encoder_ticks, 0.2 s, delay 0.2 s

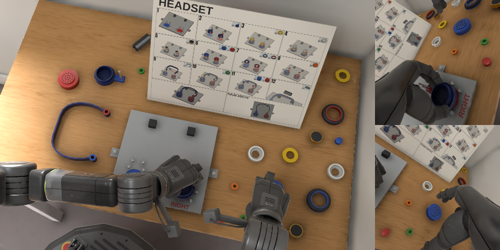R joints 15 26 -4 119 31 -90 2, 443 -250 119, 0 0 -100, 96 28 0, 96, tips 15 -12 123, 24 105 124, 6 106 125, -10 40 66, -21 39 60. L joints 26 1 -58 103 -5 -86 42, 394 -85 49, 2 0 -100, -96 29 -2, 43, tips 15 -18 124, 24 -75 125, 6 -77 126, -11 -43 56, -22 -42 51. Torso joints 303. Base. Camera 203 -222 1083, 30 20 -93, 58 -81 1
2214,2340,2005,3405,2399,1028,2076,96,15,-12,123,24,105,124,6,106,125,-10,40,66,-21,39,60,2346,2064,1393,3218,1997,1067,2530,43,15,-18,124,24,-75,125,6,-77,126,-11,-43,56,-22,-42,51,303,0,0,2048

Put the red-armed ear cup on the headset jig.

2214,2340,2005,3405,2399,1028,2076,96,15,-12,123,24,106,124,5,106,125,-10,40,67,-21,38,60,2339,2064,1390,3204,1987,1082,2538,28,17,-33,122,23,-69,125,6,-68,123,-11,-43,56,-22,-42,51,303,0,0,2048
